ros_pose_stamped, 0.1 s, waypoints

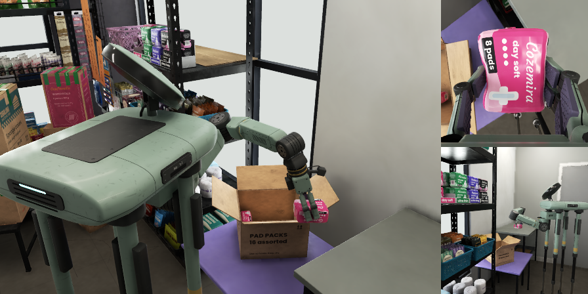R 440 -397 954, 15 -28 -95, -89 -46 0, 73. Base. Camera -613 -627 1641, 81 43 -40, 46 -89 -2
pose: {position: {x: 0.4401, y: -0.3973, z: 0.9541}, orientation: {x: 0.844, y: -0.513, z: 0.136, w: 0.082}}
gripper: {position: 0.0731}
base: {forward: 0.0000, left: 0.0000, turn_left: 0.000}

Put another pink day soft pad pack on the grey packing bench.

pose: {position: {x: 0.4182, y: -0.4201, z: 0.9541}, orientation: {x: 0.884, y: -0.439, z: 0.146, w: 0.070}}
gripper: {position: 0.0718}
base: {forward: -0.0001, left: -0.0003, turn_left: 0.000}
